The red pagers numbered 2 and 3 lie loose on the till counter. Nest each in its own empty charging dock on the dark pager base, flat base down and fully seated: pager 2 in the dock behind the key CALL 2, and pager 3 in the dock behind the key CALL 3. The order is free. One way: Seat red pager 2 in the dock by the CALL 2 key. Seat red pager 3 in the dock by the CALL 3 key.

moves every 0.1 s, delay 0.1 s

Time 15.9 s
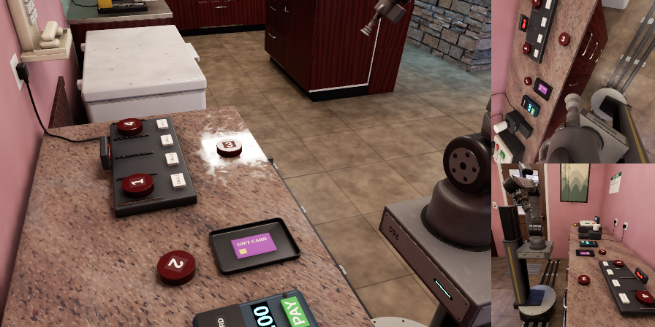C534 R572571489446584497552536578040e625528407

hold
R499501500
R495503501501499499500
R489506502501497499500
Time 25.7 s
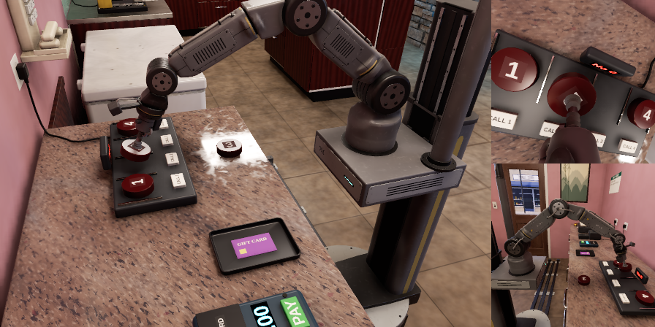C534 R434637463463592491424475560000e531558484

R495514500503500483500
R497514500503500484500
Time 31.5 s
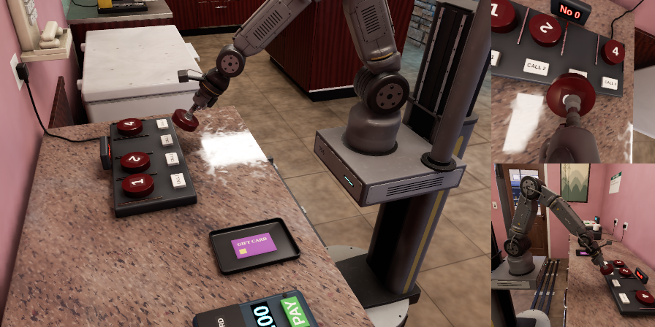C534 R460629491437578494443460572000e558536498

R448504494500499498500
R451507496500499498500
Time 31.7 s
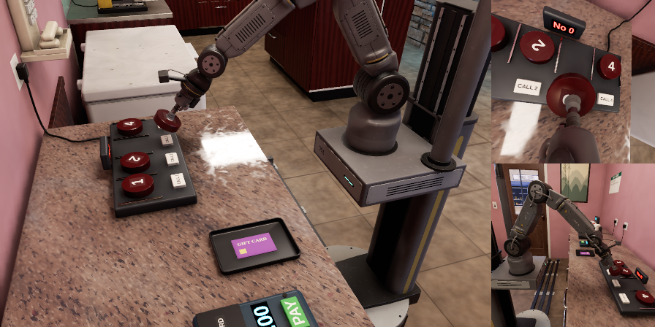C534 R448629489438578494443460572000e550540496

R461507496e470524498
R474506497500500499500e479518500
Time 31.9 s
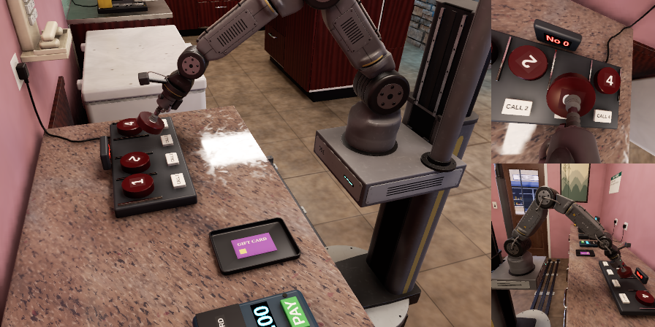C534 R437630488440579494442461571000e542546494

R487503499
hold
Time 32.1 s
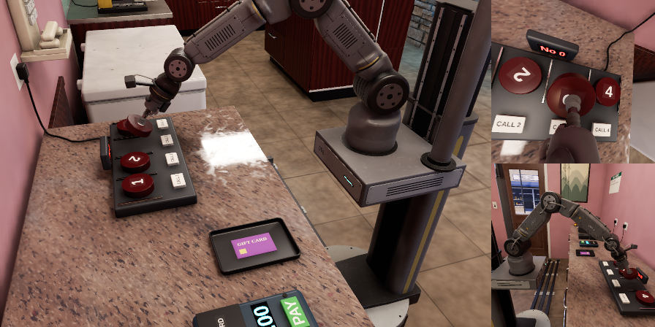C534 R431632487440580494441461571000e537550494

hold
hold
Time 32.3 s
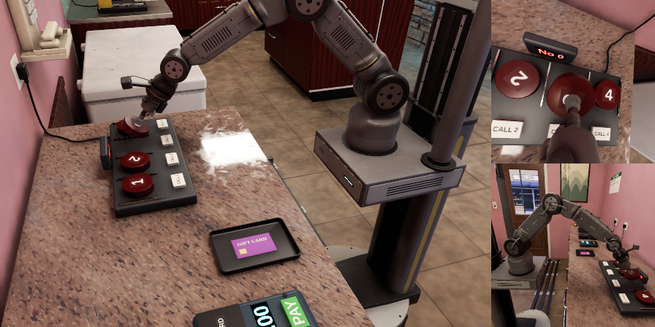C534 R430632486440580494441462571000e536551494

R496505500501500494500
R492509500501500487500
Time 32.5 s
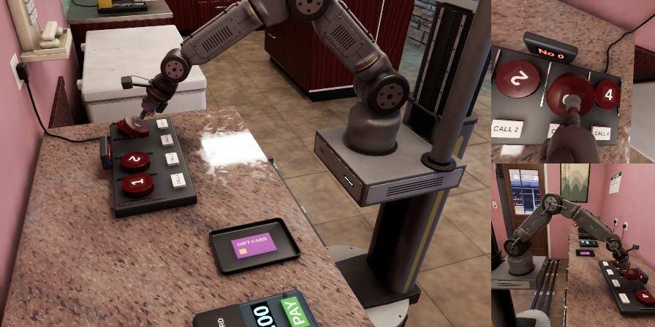C534 R430632486440580494441462571000e536551494

R491512501501500483500
R492512501501500482500
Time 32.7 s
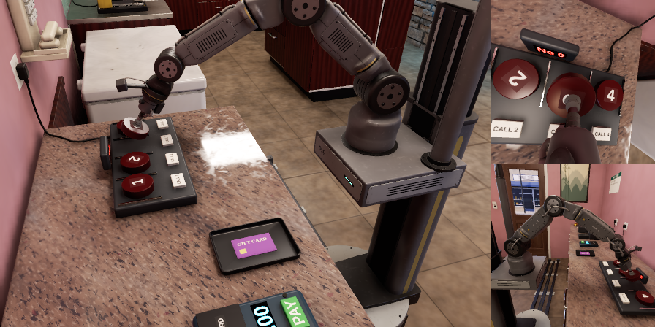C534 R428634486448585495438467571000e533555493

R492513500501500482500
R493515500501500482500
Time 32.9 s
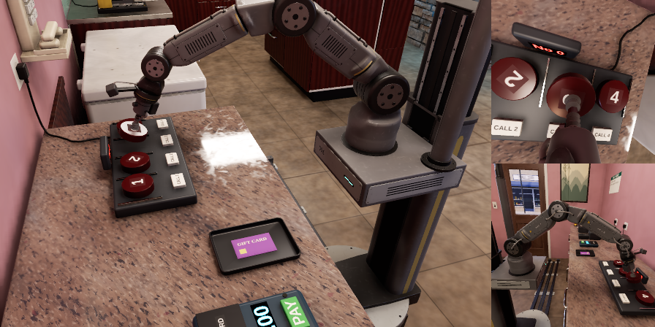C534 R426637486461592496434475570000e527561492

R495515501501500482500
R497514501501500484500
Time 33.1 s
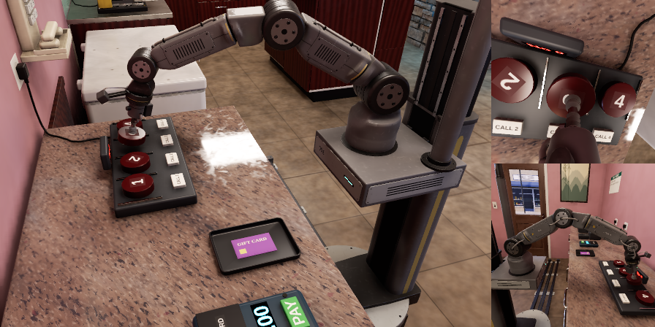C534 R425640486474596497431483570000e522570492

R499512500501500491500
R500508499
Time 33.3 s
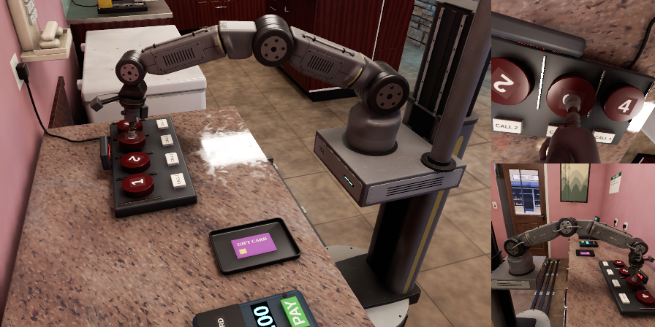C534 R424643487486599498429492570000e517580493

R501503499
hold
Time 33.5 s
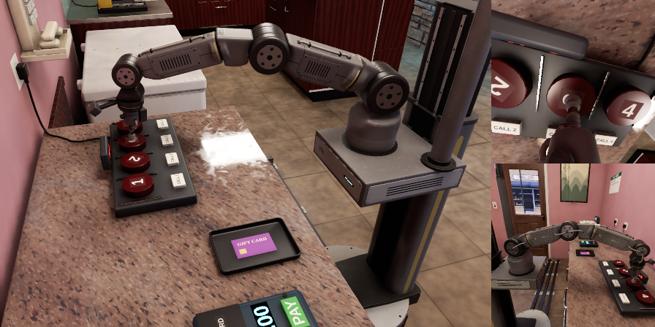C534 R424645487489599499429493570000e516582493

hold
R500501500500500500530
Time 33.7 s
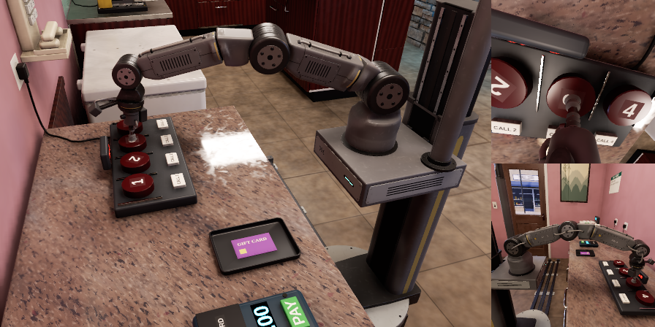C534 R424645486489599499429493570000e516582492

hold
R499500500
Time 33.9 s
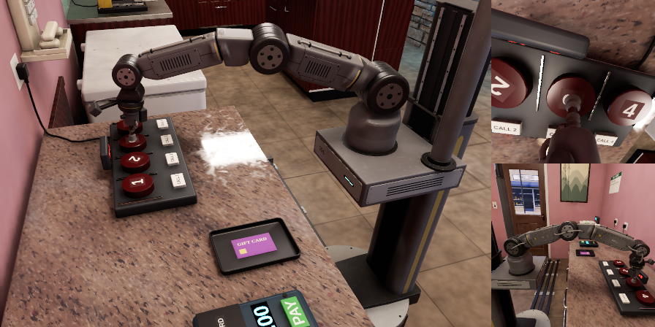C534 R424645486489599499429493570000e516583493

R499497500
R500491500
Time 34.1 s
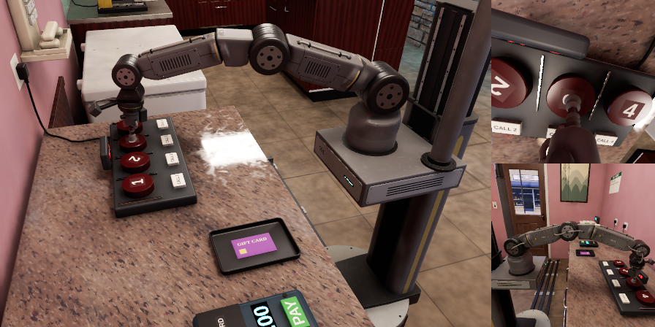C534 R424645486489599499429493570040e515583493

R501483500500500502500
R504474500499500507500
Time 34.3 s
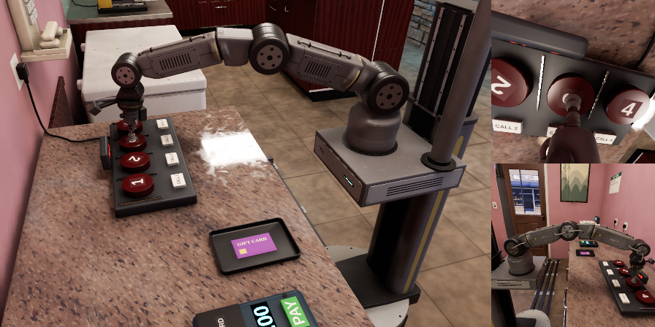C534 R424644486489599499429493570040e516582493

R508468500499500512500
R513468501499500515500
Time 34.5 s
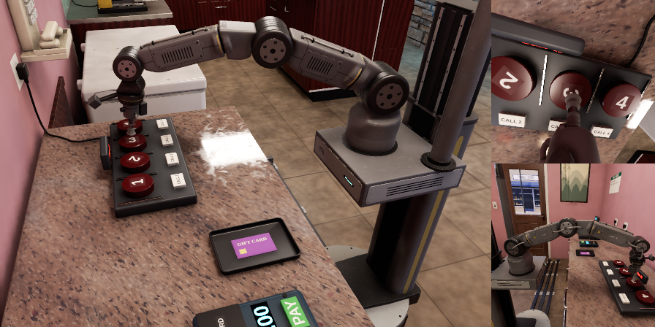C534 R424638487484599498429490570040e519576492

R517472501499500517500
R520475501499500518500
